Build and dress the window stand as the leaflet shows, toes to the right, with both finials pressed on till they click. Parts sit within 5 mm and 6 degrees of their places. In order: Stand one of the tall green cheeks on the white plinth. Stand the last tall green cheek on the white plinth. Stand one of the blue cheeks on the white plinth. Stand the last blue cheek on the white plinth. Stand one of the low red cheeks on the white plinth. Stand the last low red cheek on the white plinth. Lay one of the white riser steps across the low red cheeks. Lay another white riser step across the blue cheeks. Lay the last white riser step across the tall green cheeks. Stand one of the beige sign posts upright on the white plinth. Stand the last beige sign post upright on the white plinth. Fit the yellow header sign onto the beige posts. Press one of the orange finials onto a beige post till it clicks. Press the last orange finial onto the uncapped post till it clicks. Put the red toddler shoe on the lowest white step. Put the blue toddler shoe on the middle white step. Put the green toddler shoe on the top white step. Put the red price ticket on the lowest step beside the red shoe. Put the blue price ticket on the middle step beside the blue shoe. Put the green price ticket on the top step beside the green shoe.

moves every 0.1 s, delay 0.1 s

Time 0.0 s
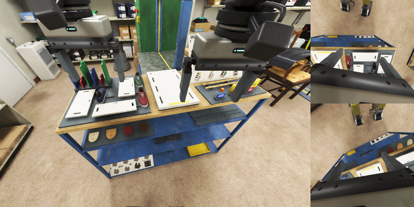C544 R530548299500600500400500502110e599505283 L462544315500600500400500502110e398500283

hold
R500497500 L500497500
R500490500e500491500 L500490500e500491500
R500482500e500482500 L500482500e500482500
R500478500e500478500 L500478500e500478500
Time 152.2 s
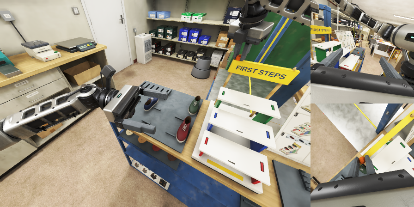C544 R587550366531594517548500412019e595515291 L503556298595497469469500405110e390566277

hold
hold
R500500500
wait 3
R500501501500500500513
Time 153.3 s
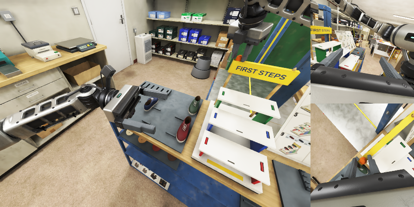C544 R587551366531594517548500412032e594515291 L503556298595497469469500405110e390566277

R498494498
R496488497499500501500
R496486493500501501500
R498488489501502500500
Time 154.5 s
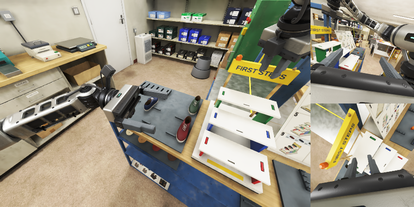C544 R594552327532594513515508401032e620520261 L503556298595497469468500405110e390566277

R524536450499516500500
R524538452499516500500
R524539454499516499500
R525539454498515499500
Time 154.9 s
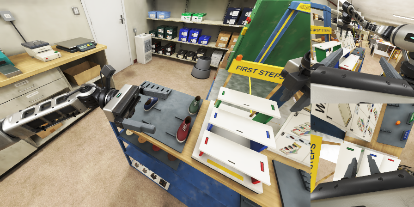C544 R605568305534594505491509401032e627531242 L503556298595497469469500405110e390566277

R525538453497514498500
R525537453496514497500
R525537453495514496500
R524537452494513496500
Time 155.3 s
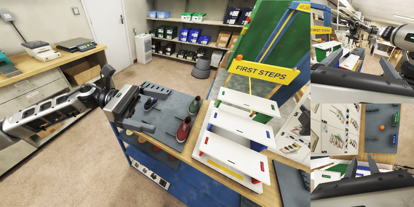C544 R616585284537593493470505405032e627538221 L503556298595497469469500405110e390566277

R524536453494512496500e492507462
R524535454494512495500e491506467
R521530461495510495500e493499474
R517525469496507496500e494498482
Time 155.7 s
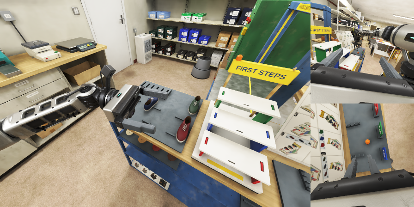C544 R626601264541589478453500412032e623540207 L503556298595497469469500405110e390566277

R511517481498504497500e496500490
R506510492
R503505498
hold
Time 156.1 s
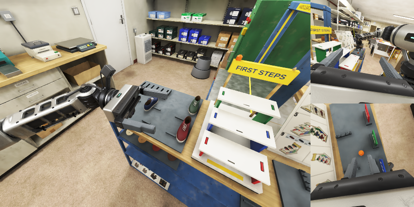C544 R630608257542587474448499415032e622539204 L503556298595497469469500405110e390566277

hold
R500500500
R500501500
R503507499
R508516498
